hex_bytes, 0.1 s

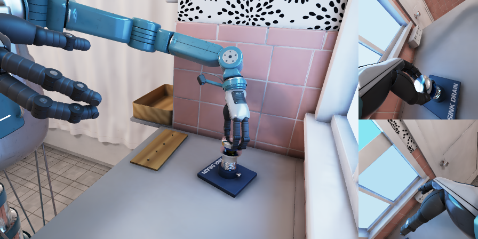R -109 73 282, 84 33 44, 32 34 -88, 96, tips 15 -12 123, 21 106 124, 4 106 125. L 158 340 591, 0 100 0, -20 0 98, 51, tips 16 -13 124, 24 -79 125, 6 -79 125. Base. Camera 469, 1 43 90, 100 -3 0

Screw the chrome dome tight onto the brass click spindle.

8008008008008008000008008008008008008008008008007FB7FE8007FD8017BA9F280D85480C8057E18048007E0807800800800
